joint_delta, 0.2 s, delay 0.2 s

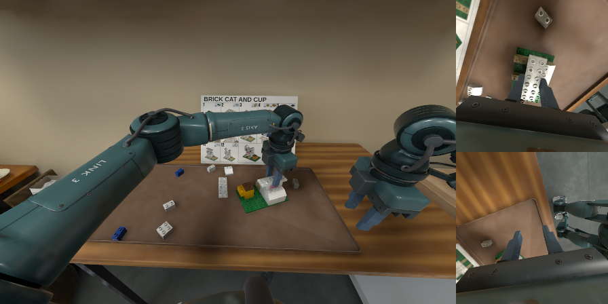R joints 115 62 -104 125 -76 90 -29, 360 -242 133, 0 -1 -100, -100 0 0, 42. L joints 94 -4 -93 62 -85 89 3, 501 -76 81, 1 0 -100, -89 -46 0, 31. Torso joints 411. Base. Camera 116 14 441, 81 13 -57, 16 -99 0

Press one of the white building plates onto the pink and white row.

L500497498496500503500515 B500500500
